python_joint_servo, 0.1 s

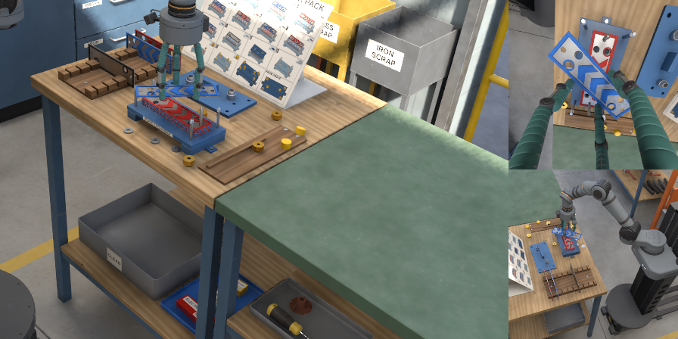R joints 25 20 39 91 -16 58 -25, 492 -354 977, 0 0 -100, 58 82 0, 78. Torso joints 819. Base. Camera -554 -1477 1812, 64 52 -57, 68 -73 10
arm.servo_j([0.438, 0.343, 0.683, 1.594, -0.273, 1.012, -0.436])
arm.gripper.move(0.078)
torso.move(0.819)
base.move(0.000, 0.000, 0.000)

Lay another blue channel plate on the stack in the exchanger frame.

arm.servo_j([0.389, 0.409, 0.664, 1.591, -0.281, 1.038, -0.113])
arm.gripper.move(0.068)
